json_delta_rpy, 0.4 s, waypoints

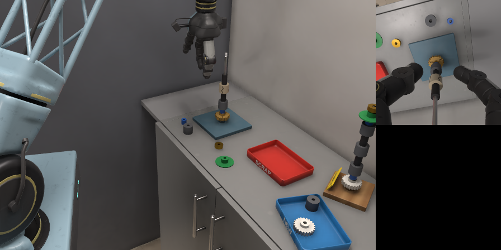R 550 603 1025, 0 1 -100, -3 100 1, 44, tips 0 -34 176, 30 123 159, 0 33 178, -30 121 160. Camera 276 -498 1514, 17 83 -53, 98 -20 1

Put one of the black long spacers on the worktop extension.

{"arm": {"position": {"x": 20.2, "y": 0.6, "z": 1.1}, "rotation": {"roll": 0.1, "pitch": -0.1, "yaw": -1.4}, "thumb": {"thumb_x": 0.0, "thumb_y": -0.9, "thumb_z": -0.1}, "index": {"index_x": 0.0, "index_y": 1.8, "index_z": -1.8}, "middle": {"middle_x": 0.0, "middle_y": 0.1, "middle_z": -0.1}, "ring": {"ring_x": 0.0, "ring_y": 5.0, "ring_z": -4.0}}}
